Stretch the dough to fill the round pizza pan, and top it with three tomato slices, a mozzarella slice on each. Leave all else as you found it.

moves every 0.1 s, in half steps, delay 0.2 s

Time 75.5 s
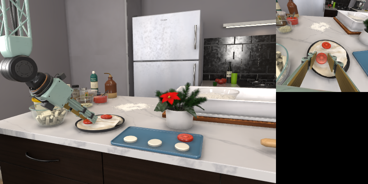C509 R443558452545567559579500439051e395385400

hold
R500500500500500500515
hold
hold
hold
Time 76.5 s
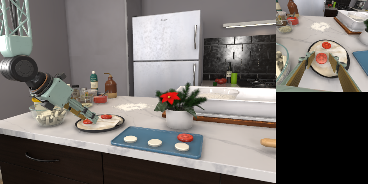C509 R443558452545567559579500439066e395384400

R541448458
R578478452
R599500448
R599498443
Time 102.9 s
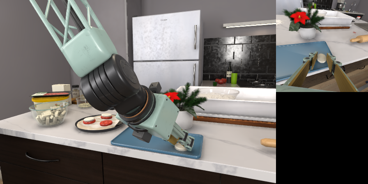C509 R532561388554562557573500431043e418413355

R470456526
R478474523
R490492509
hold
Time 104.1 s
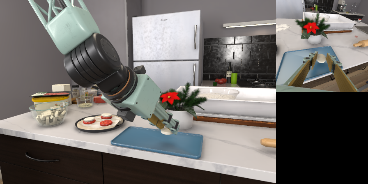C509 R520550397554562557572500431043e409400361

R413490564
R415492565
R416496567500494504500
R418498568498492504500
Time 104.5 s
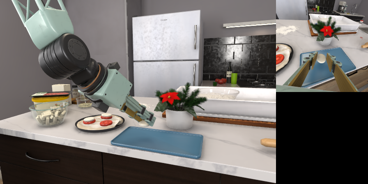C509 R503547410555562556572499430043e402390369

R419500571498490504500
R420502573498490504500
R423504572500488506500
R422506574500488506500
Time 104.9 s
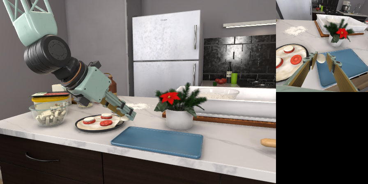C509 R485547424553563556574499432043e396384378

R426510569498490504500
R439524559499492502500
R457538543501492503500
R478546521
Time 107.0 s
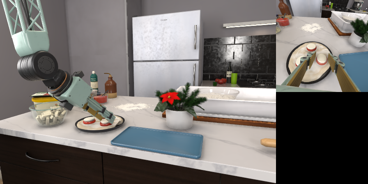C509 R464556444546566560579500439058e398386391

R472428469
R464432466500500500540
R458434459500500500540
R455436456500498500540
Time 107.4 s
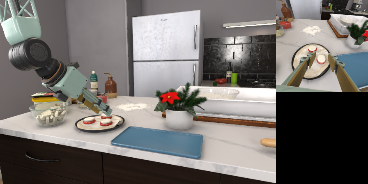C509 R460546440546566560579500439059e388377388

R454438453500498500540
R460448460499498502540
R477470478499500502540
R495492496501500503540
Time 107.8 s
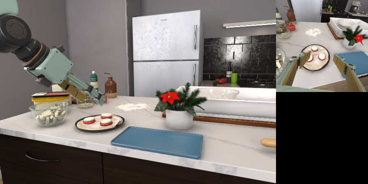C509 R451532431547565560579499439114e372366381

R502504501501498503533
hold
R500500500500500500500
hold
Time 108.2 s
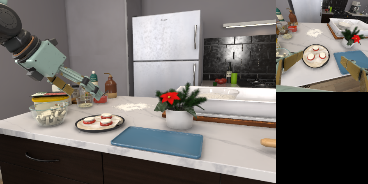C509 R448529428546566560579500439171e367363380

hold
hold
hold
hold
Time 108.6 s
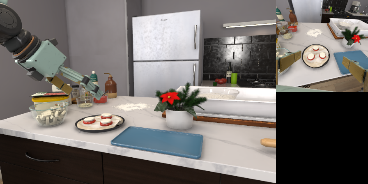C509 R448529428546566560579500439176e367363380

hold
hold
hold
hold
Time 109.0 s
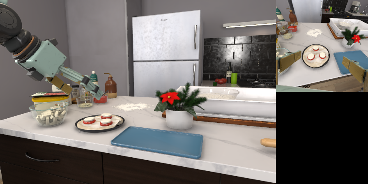C509 R448529428546566560579500439176e367363380

hold
hold
hold
hold
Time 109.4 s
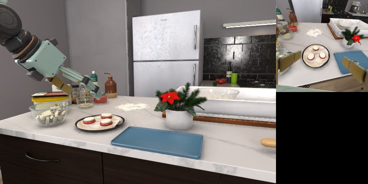C509 R448529428546566560579500439176e367363380

done
